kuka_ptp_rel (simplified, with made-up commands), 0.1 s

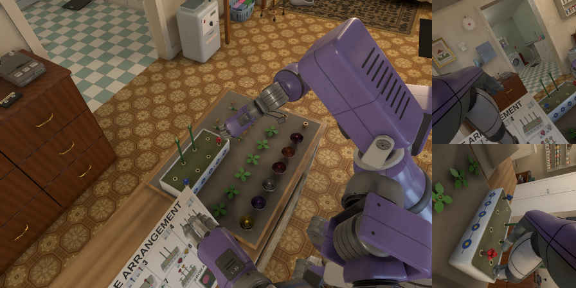R joints 112 50 -78 125 51 -59 -6, 540 -75 138, 61 -17 -78, 26 97 -1, 16, tips 15 25 124, 15 68 125, 7 44 74, -10 40 66. L joints 136 117 -59 127 123 -62 -2, 343 350 353, 40 -26 -88, -83 29 -47, 96, tips 15 12 123, 21 -106 124, 4 -106 125, -13 -107 122. Torso joints 338. Base. Camera 223 503 909, 33 -52 -78, -88 -46 -7

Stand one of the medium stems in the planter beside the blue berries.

R: PTP_REL {A1 0.83, A2 0.14, A3 0.09, A4 -3.47, A5 7.13, A6 0.04, A7 -4.22}
R: GRIP(15.7)
